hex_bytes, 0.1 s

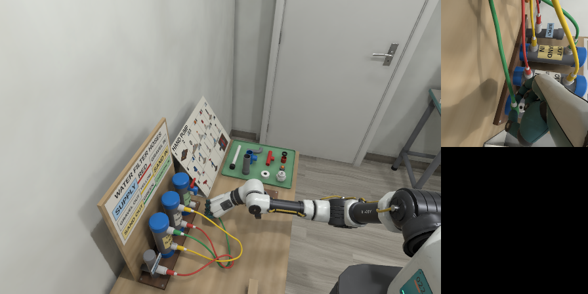R -52 945 674, -56 64 53, -69 1 -73, 3, tips 18 34 106, 19 59 108, 7 45 63, -10 42 56, -22 42 51. Base. Camera 1001, 0 67 74, 100 1 0

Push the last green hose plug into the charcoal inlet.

7CB8077BA7117FF737FEA7FE80D7F38047EC7F38008008007FF80D7FF800800800800800800
